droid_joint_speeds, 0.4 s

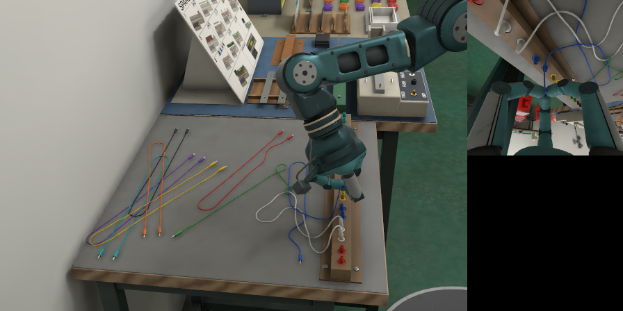R joints -23 17 68 29 -104 98, 354 137 69, -24 -33 -91, 44 -88 20, 0, tips 0 -9 136, 9 5 136, -5 3 135. Torso joints 833. Base. Camera 390 978 677, 16 -83 -54, -99 -16 -6

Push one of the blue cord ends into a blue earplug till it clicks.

[0.00, 0.02, -0.07, 0.00, 0.05, -0.02, 1.00, 0.000, 0.000, 0.000, 0.000, 0.000, 0.000, 0.000, 0.000, 0.000, 0.000, 0.000, 0.000, 0.000]
